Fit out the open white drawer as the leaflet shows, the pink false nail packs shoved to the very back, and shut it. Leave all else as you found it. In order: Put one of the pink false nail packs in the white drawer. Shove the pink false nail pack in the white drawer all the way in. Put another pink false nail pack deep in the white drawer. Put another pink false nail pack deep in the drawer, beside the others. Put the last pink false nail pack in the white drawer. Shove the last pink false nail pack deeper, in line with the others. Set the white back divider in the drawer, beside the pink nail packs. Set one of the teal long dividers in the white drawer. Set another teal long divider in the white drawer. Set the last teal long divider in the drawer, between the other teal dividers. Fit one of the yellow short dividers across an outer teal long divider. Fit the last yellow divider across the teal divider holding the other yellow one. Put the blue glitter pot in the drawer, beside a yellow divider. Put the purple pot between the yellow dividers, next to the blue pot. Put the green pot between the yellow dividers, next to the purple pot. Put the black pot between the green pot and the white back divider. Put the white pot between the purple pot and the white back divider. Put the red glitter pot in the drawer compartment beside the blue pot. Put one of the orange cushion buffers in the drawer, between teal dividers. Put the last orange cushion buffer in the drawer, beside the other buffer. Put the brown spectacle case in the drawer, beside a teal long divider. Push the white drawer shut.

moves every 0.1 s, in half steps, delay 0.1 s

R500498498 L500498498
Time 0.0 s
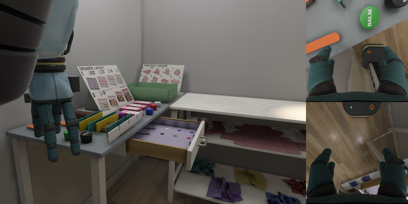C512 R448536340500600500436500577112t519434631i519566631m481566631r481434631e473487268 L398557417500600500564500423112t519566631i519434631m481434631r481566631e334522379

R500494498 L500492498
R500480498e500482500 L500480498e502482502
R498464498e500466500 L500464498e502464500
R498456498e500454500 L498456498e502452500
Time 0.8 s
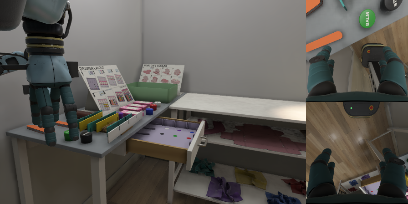C512 R447528340500600500436500577112t519434631i519566631m481566631r481434631e473480268 L397549417500600500564500423112t519566631i519434631m481434631r481566631e334514379

hold
hold
hold
B501499501
B502497503
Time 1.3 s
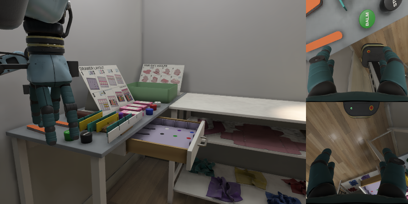C512 R447528340500600500436500577112t519434631i519566631m481566631r481434631e473480269 L398549417500600500564500423112t519566631i519434631m481434631r481566631e334514379

B504493507
B506490510
B508487513
B510484517
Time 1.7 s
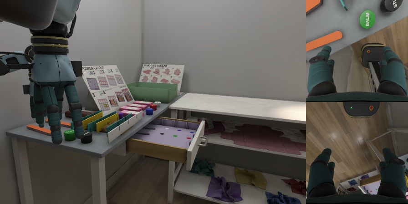C512 R450528341500600500434500575112t519434631i519566631m481566631r481434631e476480270 L398549417500600500565500424112t519566631i519434631m481434631r481566631e335514377

B512480520
B514477523
B516474526
B518471530
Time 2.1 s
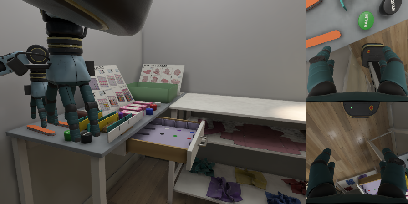C512 R456528343500600500430500571112t519434631i519566631m481566631r481434631e486480273 L400549415500600500570500429112t519566631i519434631m481434631r481566631e339514373

B520468533
B522466536
B523463538
B525460541
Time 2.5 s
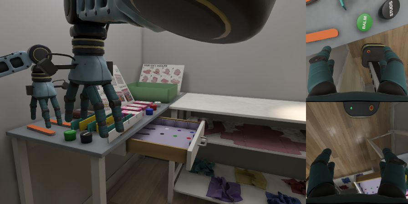C512 R466528348500600500423500564112t519434631i519566631m481566631r481434631e502480281 L402549414500600500577500436112t519566631i519434631m481434631r481566631e346514366

B527458544
B529456546
B530453548
B532451551
